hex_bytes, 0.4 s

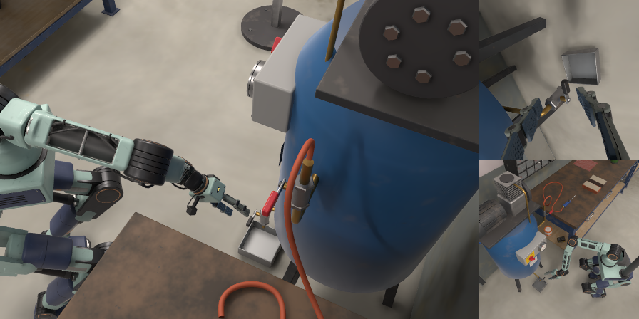R 9 1312 780, 60 80 -2, -74 57 35, 66. Camera 1628, 1 80 61, 100 -2 0

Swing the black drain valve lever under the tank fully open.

83A8AA8EC800800800864
